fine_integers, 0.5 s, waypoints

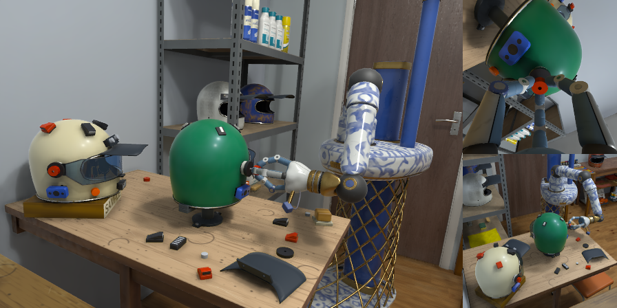R 618 29 194, 34 -94 -1, 26 9 96, 21, tips 0 -18 146, 16 9 145, -16 9 145. Base. Camera 1253 650 429, -63 -74 -21, -77 64 5
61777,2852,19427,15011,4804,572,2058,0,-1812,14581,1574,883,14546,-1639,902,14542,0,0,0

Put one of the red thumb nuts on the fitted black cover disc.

62159,1970,19436,15022,4805,576,564,0,-501,13987,-38,-99,13643,131,-80,13571,3,-8,-4
